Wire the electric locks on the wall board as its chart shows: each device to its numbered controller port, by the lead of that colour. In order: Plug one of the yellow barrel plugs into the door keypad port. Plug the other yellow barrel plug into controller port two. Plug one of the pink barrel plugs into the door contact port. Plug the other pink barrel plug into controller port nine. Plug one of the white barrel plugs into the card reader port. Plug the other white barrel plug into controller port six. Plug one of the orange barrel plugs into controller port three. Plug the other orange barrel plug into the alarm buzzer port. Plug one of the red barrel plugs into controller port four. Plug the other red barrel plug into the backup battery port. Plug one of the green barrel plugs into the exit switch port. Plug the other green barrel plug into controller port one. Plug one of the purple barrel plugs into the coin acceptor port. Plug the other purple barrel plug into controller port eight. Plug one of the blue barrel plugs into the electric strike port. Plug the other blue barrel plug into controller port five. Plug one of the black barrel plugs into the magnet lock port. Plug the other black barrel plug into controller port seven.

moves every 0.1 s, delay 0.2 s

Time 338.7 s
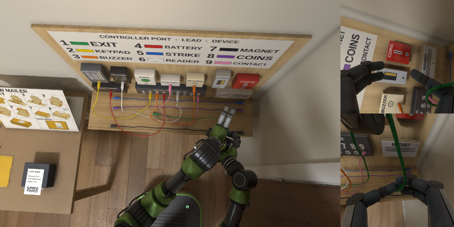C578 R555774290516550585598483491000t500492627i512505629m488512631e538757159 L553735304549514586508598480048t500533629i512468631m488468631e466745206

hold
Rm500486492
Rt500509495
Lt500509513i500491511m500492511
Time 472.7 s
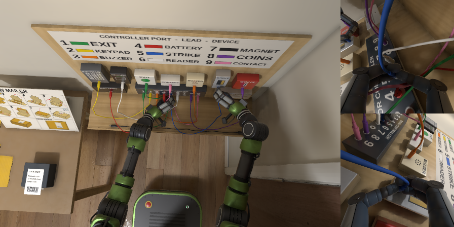C578 R542752331430503571459416463000t500495625i512504627m488515631e551750204 L496787333574502568462584539000t500505626i512498627m488486631e440751208

R499499501t500496500i500503500m500502500 Lt500521504i500479504m500489500
Rt500495500i500504500m500503499 L500499499t500518503i500481503m500490501
R499498499t500485502i500516502m500510499 Lt500514502i500492501m500495500
R500498498t500492503i500513503m500505499 L499499496t500511501i500496500m500497500
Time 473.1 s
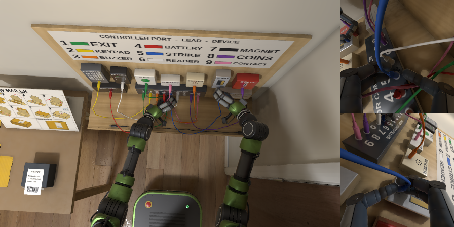C578 R542753331430503571459416464003t500492625i512507627m488518632e551750203 L496787334573502568462584539028t500522629i512478630m488477631e440751208

R503497494t500486503i500521503m500510499 L496499493t500513500i500495500m500494500
R507498490t500484502i500521501m500511504 L492499490
R509498487i500512501m500508501 L489499488t500507499
R510499487i500504501m500503500 L487498487t500503499
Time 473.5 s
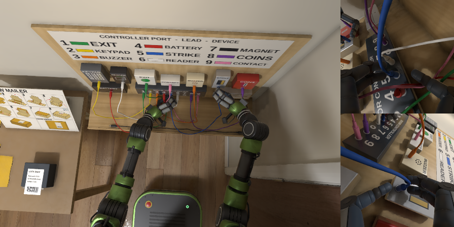C578 R543752331430504571459416464030t500478628i512525630m488527631e551750203 L496787333574502568462584539050t500538630i512471631m488471631e440751207

R510499485m500499498 L487496484t500502499
R509497481 L488493480t500502500
R507495473i500499500 L490489472t500501500
R505494465 L491485465t500498500
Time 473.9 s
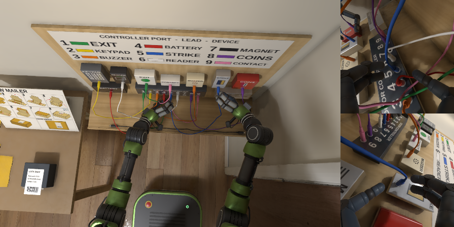C578 R547752326430504571459416464048t500467629i512533631m488532631e552752199 L491786327574502568462584539052t500537629i512468631m488468631e437754200

R503492460 L492482461t500496500
R502492458 L492481459
R502492458 L493480460
R501493458 L493481460
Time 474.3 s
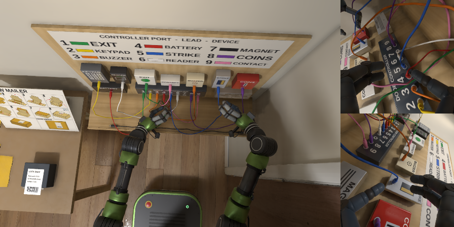C578 R549750315430504571459416464048t500467629i512532631m488532631e550754192 L489782317573503568462584539050t500535630i512468631m488468631e435756190

R502492458 L493481460t500499500
R501493460 L493482462
R501494471 L495486472
hold
